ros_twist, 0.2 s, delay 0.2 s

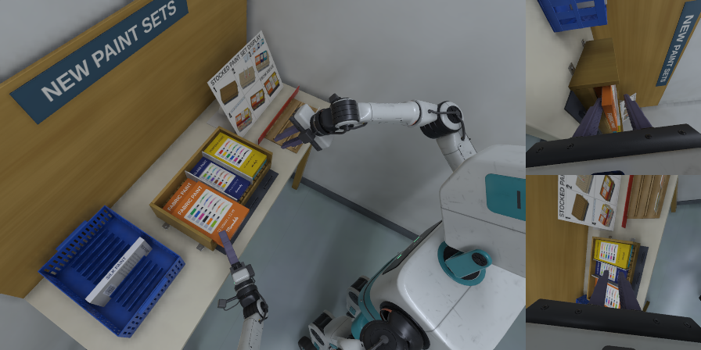R 615 40 328, 53 22 -82, -76 -31 -57, 22. L 538 332 91, 98 -21 -1, 2 2 100, 50. Base. Camera 229 469 1057, 38 -35 -85, -62 -79 5

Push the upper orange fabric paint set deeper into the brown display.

right_twist: {linear: {x: 0.000, y: 0.000, z: 0.000}, angular: {x: 0.00, y: 0.00, z: 0.00}}
right_gripper: {position: 0.022}
left_twist: {linear: {x: -0.056, y: -0.117, z: -0.021}, angular: {x: -0.02, y: 0.10, z: -0.04}}
left_gripper: {position: 0.012}
cmd_vel: {linear: {x: 0.000, y: 0.000}, angular: {z: 0.00}}
